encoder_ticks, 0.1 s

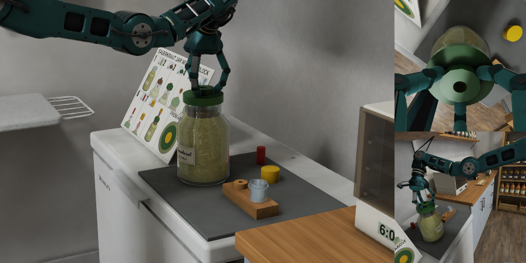R joints -22 67 43 41 -103 104, 600 284 258, 0 0 -100, 33 -94 0, 51, tips 0 -33 152, 29 17 152, -30 17 152. Torso joints 755. Base. Camera 116 -1259 663, 28 91 -31, 96 -29 -1
1801,2805,2532,2518,874,3236,51,0,-33,152,29,17,152,-30,17,152,755,0,0,2048

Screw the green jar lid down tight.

1794,2725,2712,2462,941,3477,34,0,-20,147,13,8,146,-14,7,146,755,0,0,2048
